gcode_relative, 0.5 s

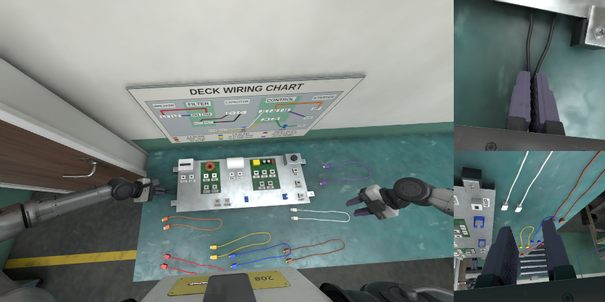R 193 -483 156, -21 45 -87, -90 -43 0, 28. L 316 308 28, -1 -51 -86, -100 1 0, 4. Base. Head -4 69. Camera 216 -3 767, 36 -2 -93, -6 -100 0

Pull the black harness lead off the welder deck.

T2 G91 G1 X-0.5 Y-6.9 Z26.8 A28.1 B-0.6 C-0.3 S0.6
